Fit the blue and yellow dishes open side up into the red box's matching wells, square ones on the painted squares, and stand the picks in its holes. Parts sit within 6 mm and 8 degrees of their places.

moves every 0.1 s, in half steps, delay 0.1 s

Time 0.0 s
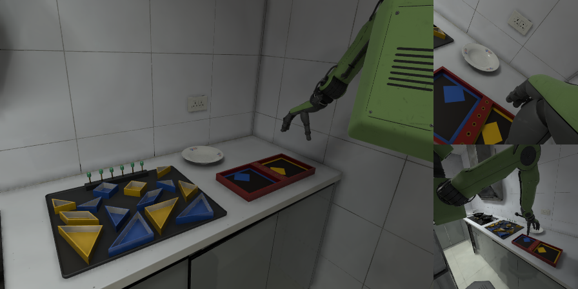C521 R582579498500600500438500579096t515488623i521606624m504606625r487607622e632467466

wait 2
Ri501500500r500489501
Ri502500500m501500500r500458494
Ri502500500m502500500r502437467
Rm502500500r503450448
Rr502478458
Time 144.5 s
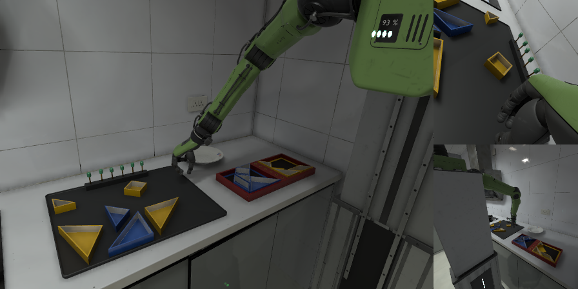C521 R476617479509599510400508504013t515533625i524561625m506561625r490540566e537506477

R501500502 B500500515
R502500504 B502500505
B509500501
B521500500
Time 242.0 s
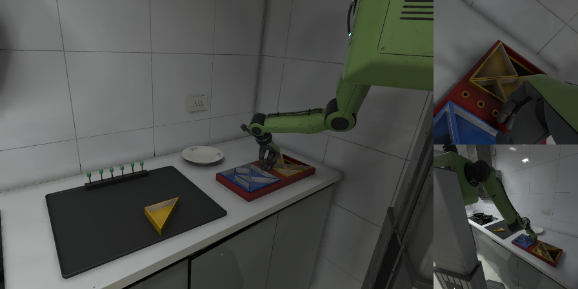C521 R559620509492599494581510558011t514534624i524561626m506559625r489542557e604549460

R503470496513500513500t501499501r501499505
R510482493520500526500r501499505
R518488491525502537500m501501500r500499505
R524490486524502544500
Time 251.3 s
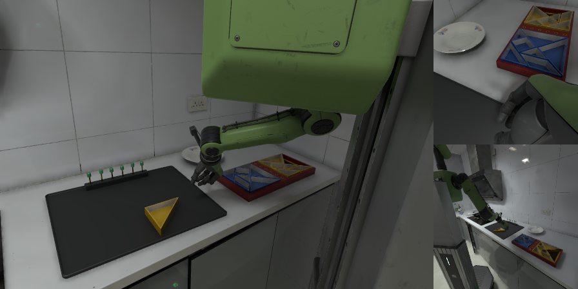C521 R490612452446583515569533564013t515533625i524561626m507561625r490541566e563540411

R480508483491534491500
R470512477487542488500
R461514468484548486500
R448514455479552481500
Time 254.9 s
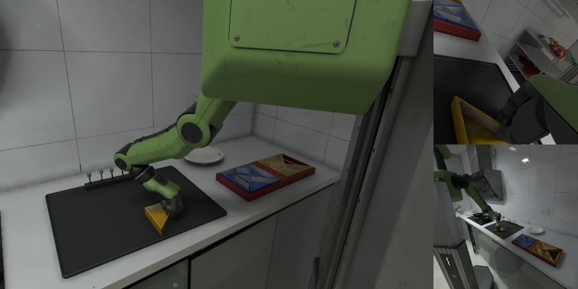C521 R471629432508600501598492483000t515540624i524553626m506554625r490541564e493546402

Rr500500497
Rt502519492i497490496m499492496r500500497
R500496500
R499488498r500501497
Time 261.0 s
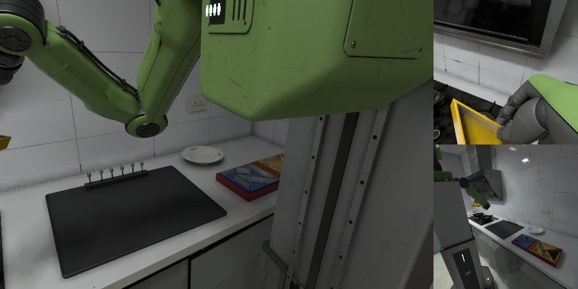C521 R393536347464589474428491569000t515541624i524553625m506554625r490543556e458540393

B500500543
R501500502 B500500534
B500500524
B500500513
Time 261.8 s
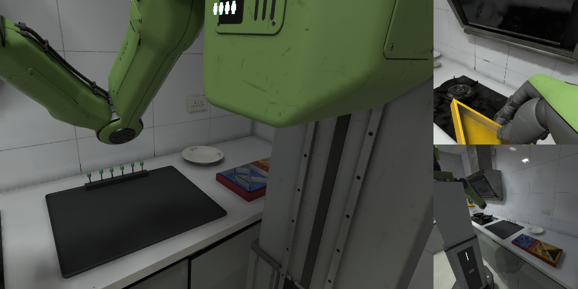C521 R392537329467590470420491560000t515541624i524553626m506554625r490543556e452539385

B460500499
B452500499
B445500500
B439500500
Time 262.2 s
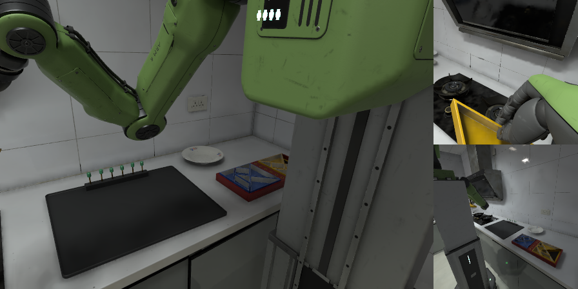C521 R405536339467589470420491560000t514541624i524553625m506554625r490543556e464539395

B434500500
B430500500
B428500500
B429500500
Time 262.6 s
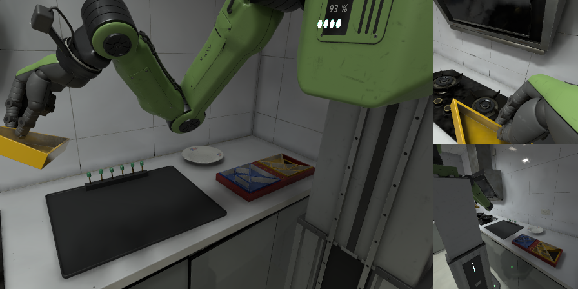C521 R426536355467589470420491560000t515541624i524553625m506554625r490543556e486539411

B431500500
B434500500
B438500500
B444500499
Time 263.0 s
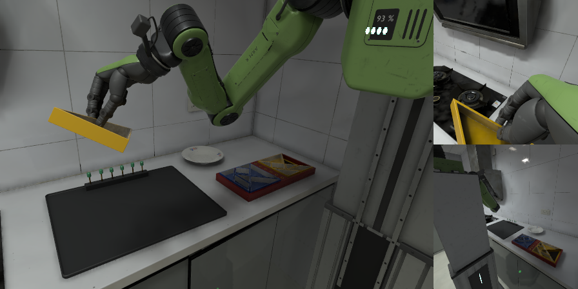C521 R450536373467589469420491560000t514541624i524553625m506554625r490543556e509539428

B452500499
Rt503518493i497489496r500501500 B460500500
B469500500
B479500500
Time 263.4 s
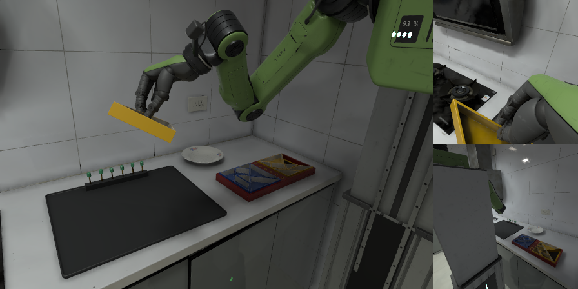C521 R467536386467589469420491560000t514540624i523553626m506554625r490543556e526539441

B490500500
B498500497
B501500491
B500500482
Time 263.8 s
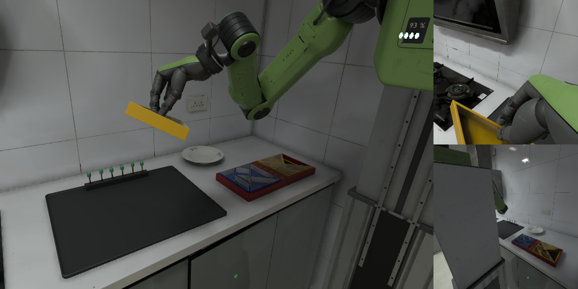C521 R471536390467589470421491560000t514540624i522553626m506554625r489544556e531539445

B500500473
R506498504 B500500465
B500500457
B500500449
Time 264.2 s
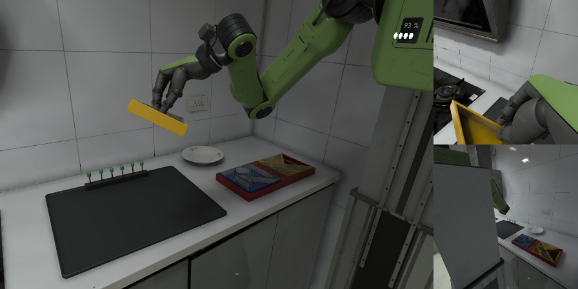C521 R472536399465589472425491565000t514540624i522553626m506554625r489544556e534539450

R499500498 B500500442
B500500436
B500500431
B500500426
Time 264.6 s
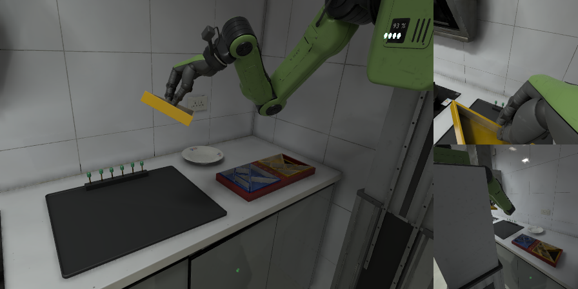C521 R476536425460589479438491578000t514540624i522553626m506554625r489544556e550539465

R503498501 B500500422
B500500419
B500500416
B500500414
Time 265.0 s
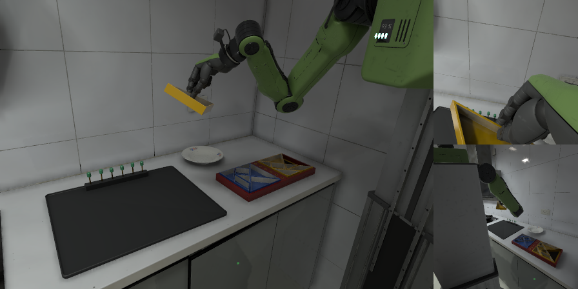C521 R487536450457589487455491589000t514540624i522553626m506554625r489544556e564539474

B500500413
B500500413
B500500414
B500500416
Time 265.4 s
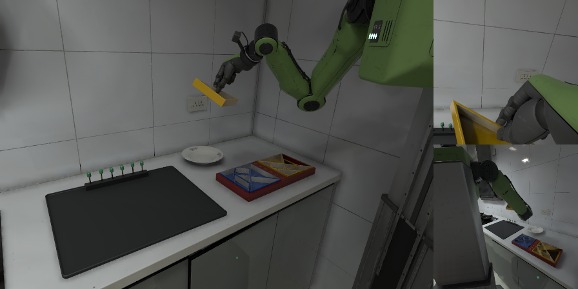C521 R510536482455589500482491598000t514540624i522553626m506554625r489544556e594539484

B500500419
B500500422
B500500427
B500500433
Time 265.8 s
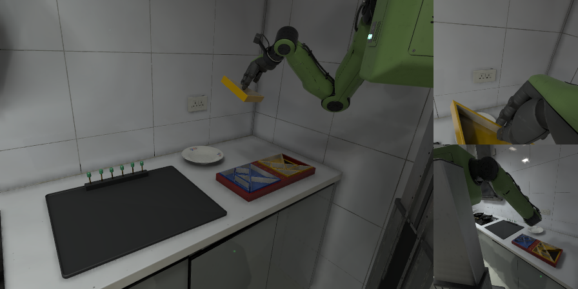C521 R531536501456589509502491600000t514540624i522553626m506554625r489544556e611539485

R499500498 B500500439
B500500445
B500500452
B500500460
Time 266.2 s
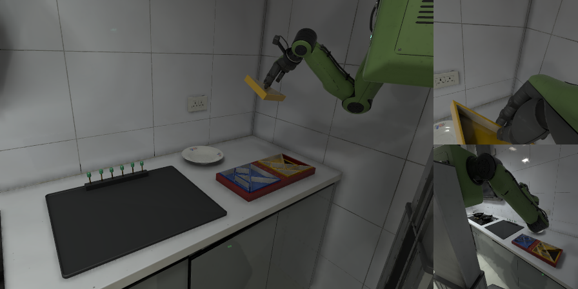C521 R556536514459589518522491597000t514540624i522553626m506554625r489544556e632539483

R497498499 B500500468
B500500476
B500500484
hold
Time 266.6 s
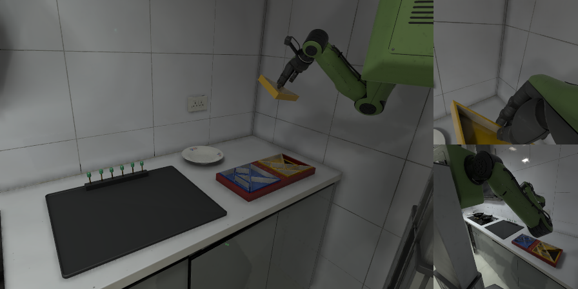C521 R567536519460589521530491595000t514540624i522553626m506554625r489544556e639539481

hold
hold
R504514504498502496500 B500500500
R511530512494506492500
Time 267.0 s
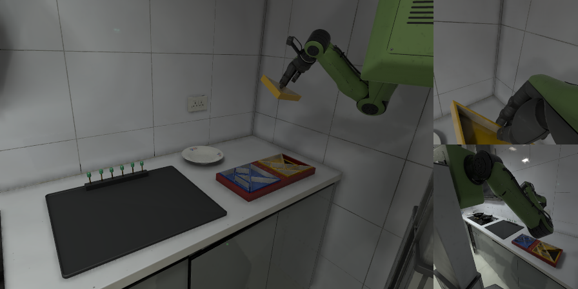C521 R568537519461589521531491595000t514540624i522553626m506554625r489544556e640539481

R518546518490510489500
R522554522489512488500
R529568526487514484500
R535578529485516483500
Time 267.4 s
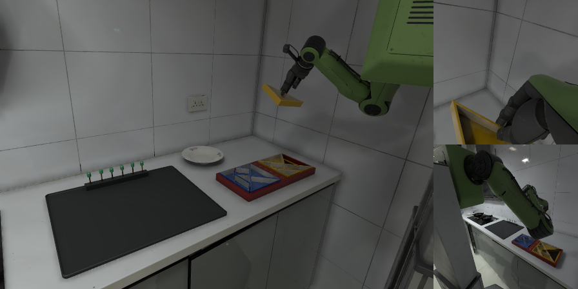C521 R572547523470594518537495593000t514540624i522553626m506554625r489544556e642540479

R541590533485520483500
R545596536485522483500t502518493i499490495
R549600536485522483500
R549598536486524485500
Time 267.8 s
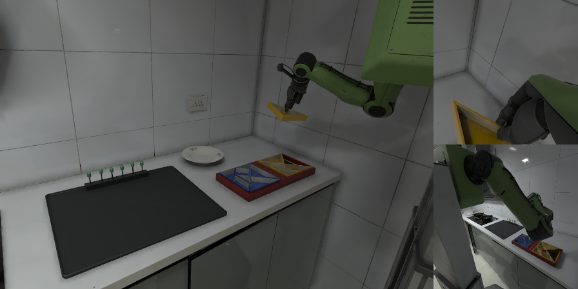C521 R582566530484598510550499587000t514540624i523552625m506554625r489544556e644541477

R551598535487524487500
R551598535488526490500
R551600535489526492500
R550598533490526494500
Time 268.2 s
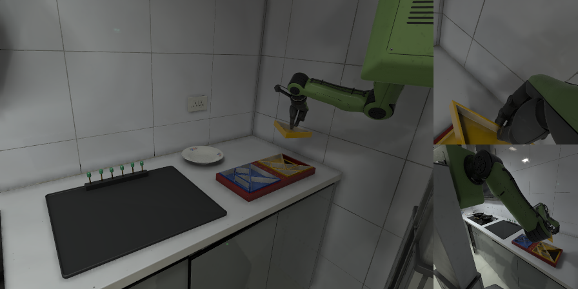C521 R593588537494600502565503576000t514540624i524552625m506554625r489544556e641542476

R546590528491524496500
R541578524495522498500
R532560520497518499500
R525542514498514501500
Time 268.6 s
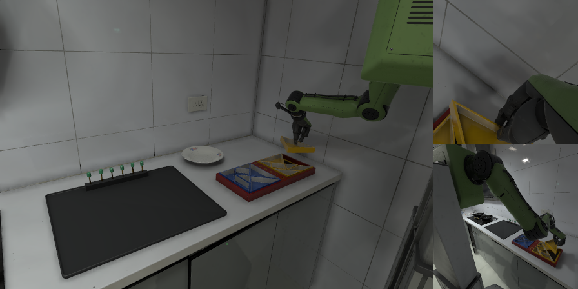C521 R601605542496600497575505565000t514540624i524552625m506554625r489544556e637543476

R515522508500508500500
hold
hold
hold
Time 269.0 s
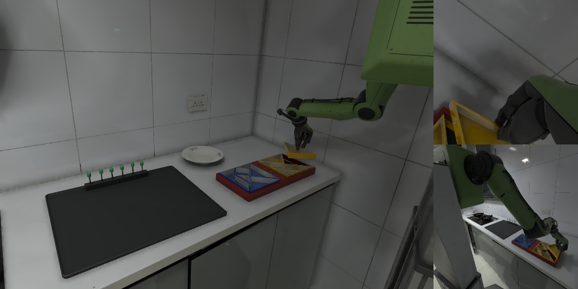C521 R604611544496600497580505560000t514540624i524552625m506554625r489544556e635543477

hold
hold
R498498501
hold
hold
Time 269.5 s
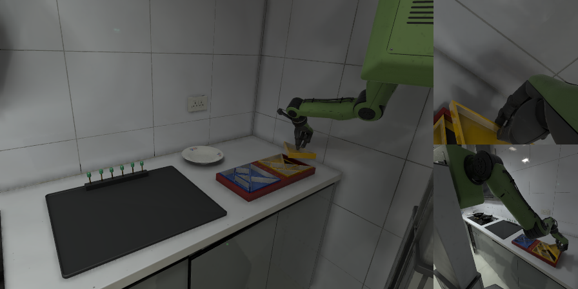C521 R604611544496600497580505560000t514540624i524552625m506554625r489544556e635543477

hold
R499514503498506501500
R501530506496510502500
R500538504495512503500t503519493
R499536503495512503500
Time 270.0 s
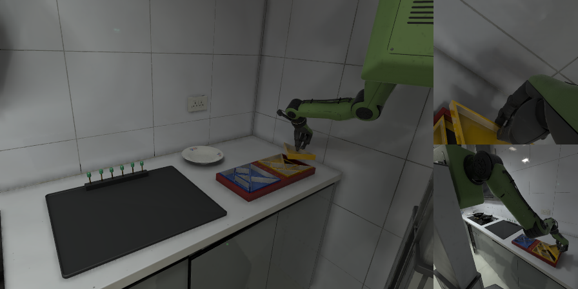C521 R605613545495600496582506557000t514540624i524552625m506554625r489544556e633543477

R500526500
R503518501
R502514499499500503500
R500512500
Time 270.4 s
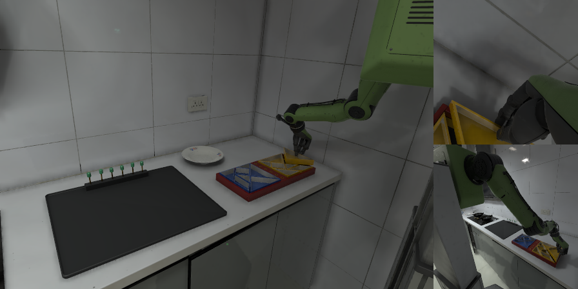C521 R605620545494600493585509553000t514540625i524552625m506554625r489544556e628544478

R495508498
R493502495
R492500493498500501500
R493500495
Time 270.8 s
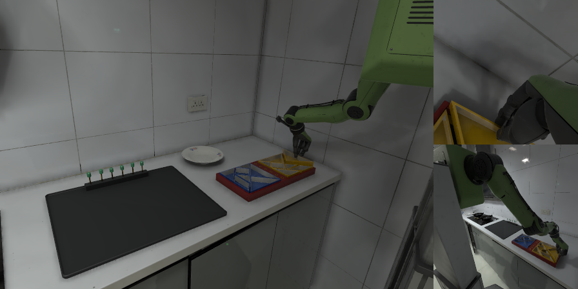C521 R604621545493599493584510553000t514540625i524552625m506554625r489544556e627544478

R494502496
R497506499
R500510500499500503500
R500512500
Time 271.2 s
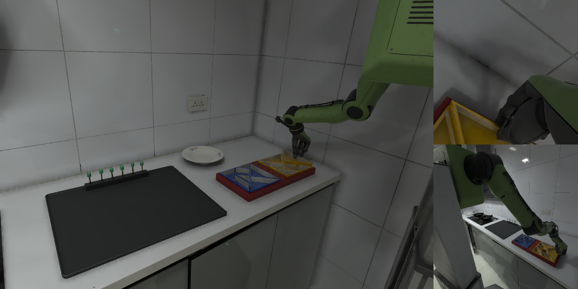C521 R603622544492599492584511553000t514540625i524552625m506554625r489544556e626544478

R500514500
R503512501
hold
hold
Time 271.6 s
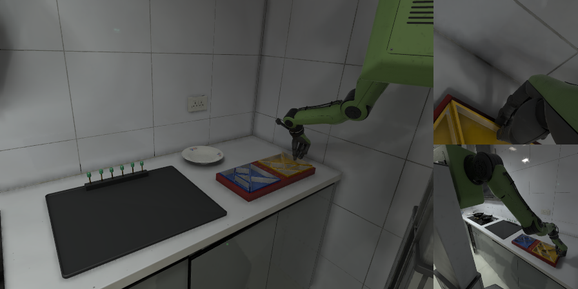C521 R604625544491599492584512552000t514540625i524552625m506554625r489544556e625544478

Rt504520492
hold
R498502501t503515495i498493498m500494497
Rt501505498i499498499m500498499
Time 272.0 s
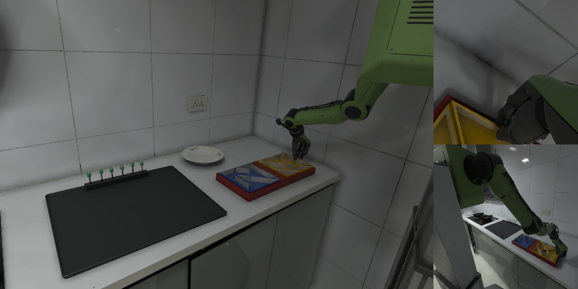C521 R604625544491599492584512553000t515540625i524552625m506554625r489544556e625544478

Rt500499500i500501500m500501500
R500502500t500498500i500503500m500502500
Rt500498500i500504500m500504500
Rt500497500i501505500m500505500
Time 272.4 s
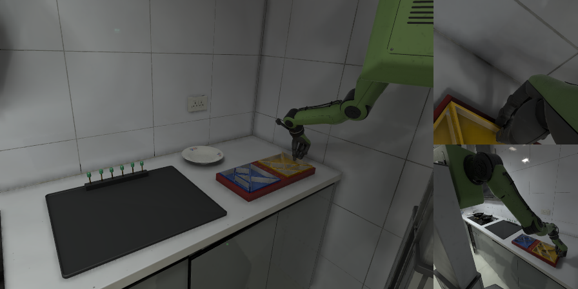C521 R604625545491599492584512553002t514537625i524552625m506555625r489544556e625544478

Rt500491499i501513500m500510500r500498504
Ri501515501m500510501r501497506
Ri500514501m500509501r501497507
Rt501498500i499505501m500507501r500499506
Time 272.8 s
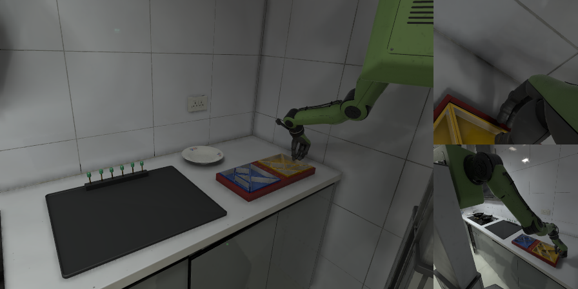C521 R604625544491599492584512552021t514529624i525566625m506564624r490541560e625544478

Ri499498500m500505501
Rm500498500
R498498501i500497500m500496500r500500501
R497490499
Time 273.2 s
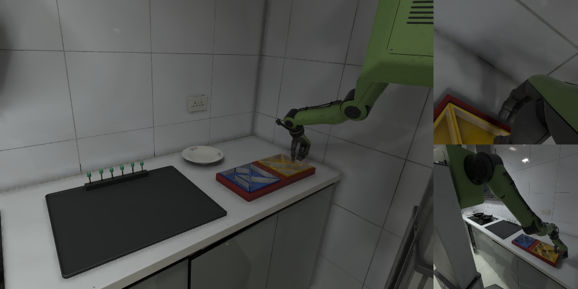C521 R604625544491599492584512552024t515528624i524566625m506568625r490540565e625544478

R499480498501500497500r500500501
R500468500503500496500
R501458502502500495500
R501448515502500495500
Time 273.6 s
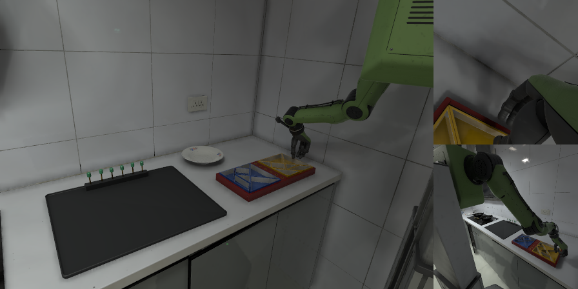C521 R604620545493599493585510553023t515528624i524565625m506566625r490540566e628544478

R503442532503500492500
R506436553500498491500
R508432565496496491500
R512434568493496490500
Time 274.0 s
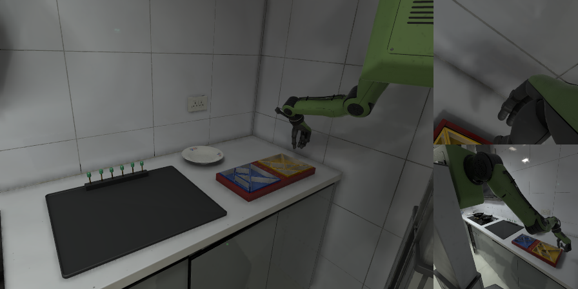C521 R605608552498600493584505553023t515528624i524565625m506566625r490540566e626539485

R510440560492494493500
R508448547
R506460535
R505478518502498499500
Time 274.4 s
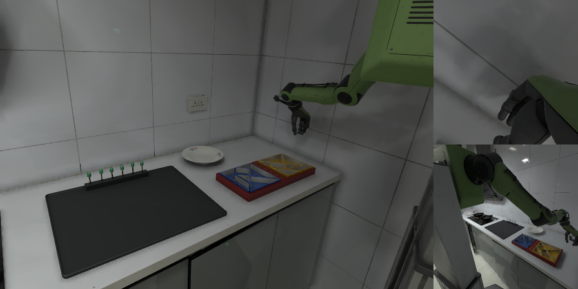C521 R607597563503599489583504556023t515528624i524565625m506566625r490540566e623533492

R503492505
hold
hold
hold
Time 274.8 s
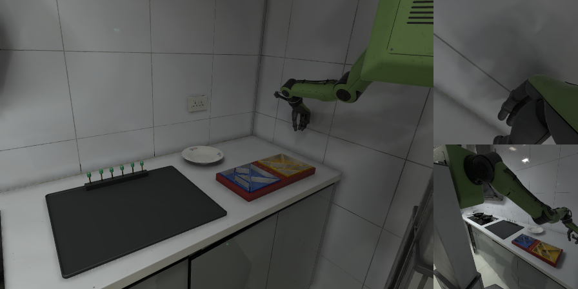C521 R607594566503599490582503557023t515528624i524565625m506566625r490540566e623532493

B500500503
B500500509
B500500518
B500500526
R496500497 B500500533
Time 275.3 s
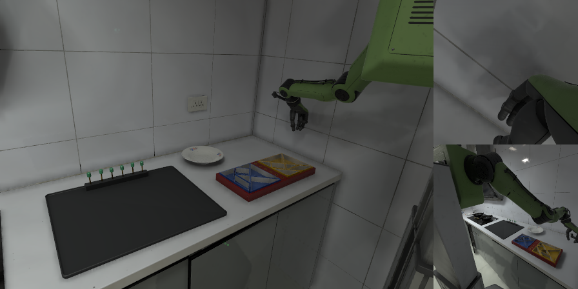C521 R603594566503599490581503558023t515528624i524565625m506566625r490540566e620532493

B500500539
R497500499 B500500545
B500500551
B500500557
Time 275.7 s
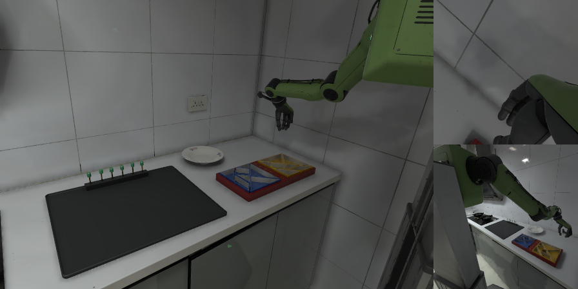C521 R580594563504599490573504568023t515528624i524565625m506566625r490540566e604532493

B500500562
R497498499500500500500 B500500568
B500500572
B499500576
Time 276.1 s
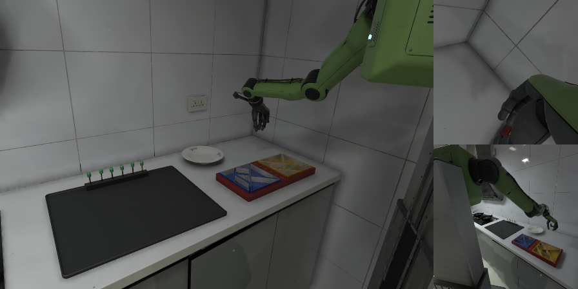C521 R552594556506599491561504579023t515528624i524565625m506566625r490540566e589532492

B499500579
R501500497 B500500583
B500500585
B500500587
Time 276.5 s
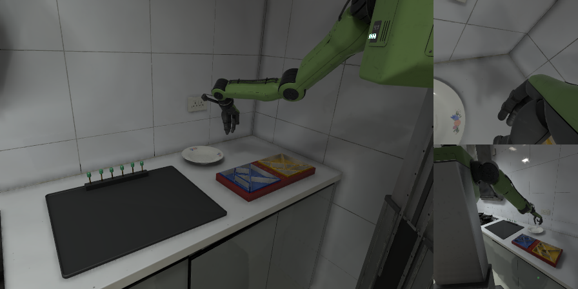C521 R511594535508599493539504592023t515528624i524565625m506566625r490540566e560532481

B500500588
B500500589
B500500588
B500500587
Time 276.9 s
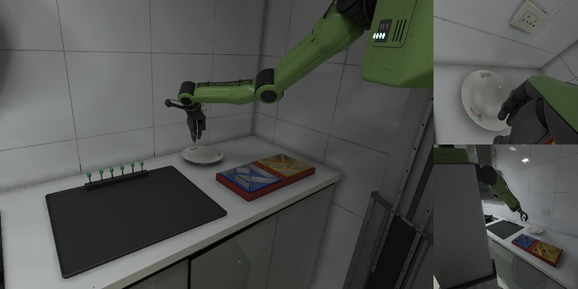C521 R480594509510599495518504598023t515528624i524565625m506566625r490540566e543532470

B500500586
B499500584
B500500582
B500500578
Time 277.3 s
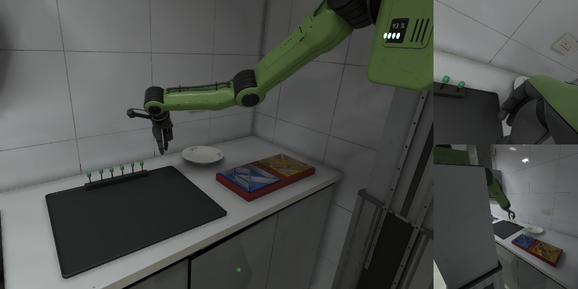C521 R451594469511599498490504599023t515528624i524565625m506566625r490540566e521532445

B500500574
B499500570
B500500566
B500500560
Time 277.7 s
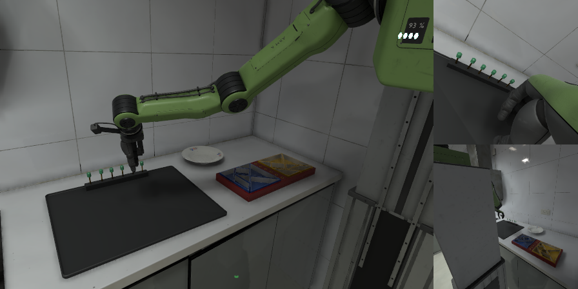C521 R439594437511599500471504596023t515528624i524565625m506566625r490540566e513532430

R500500500 B500500554
B500500548
B500500541
B500500534
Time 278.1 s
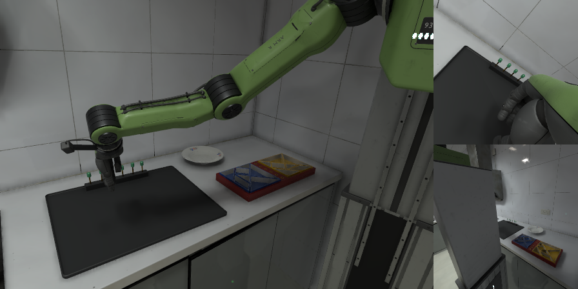C521 R432594406511599502455504589023t515528624i524565625m506566625r490540566e506532411

R499500503 B500500528
B500500521
B500500514
R501500502
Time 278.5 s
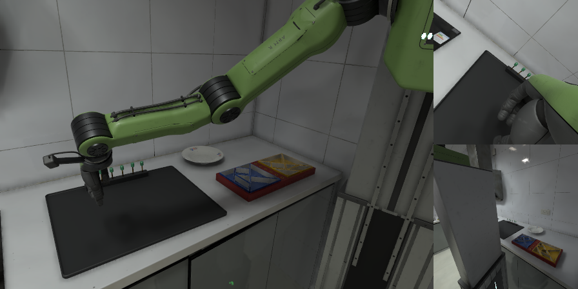C521 R431595394511599502448503586023t515528624i524565625m506566625r490540566e505532405

B504500496
B513500483
B525499469
R495502498 B536499455
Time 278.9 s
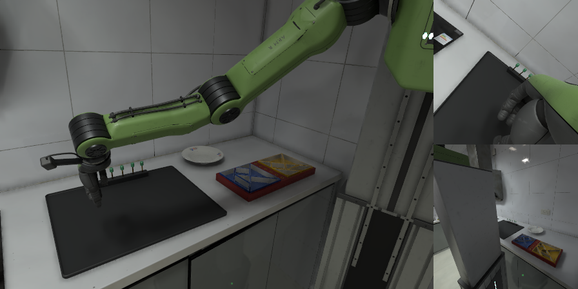C521 R431594394510599502449503586023t515528624i524565625m506566625r490540566e504532404

B545498444
B552497434
R499502503500502500500 B558496427
B561496424
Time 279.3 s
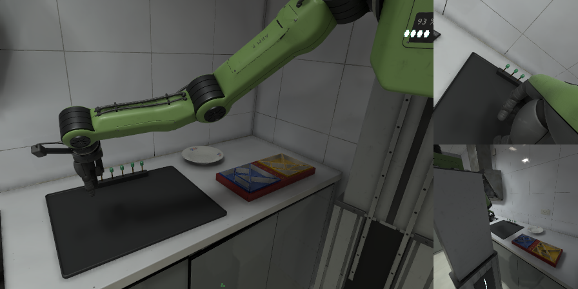C521 R422594408511599501463503593023t515528624i524565625m506566625r490540566e496532407

B562496423
B561496424
B559496427
B553496434
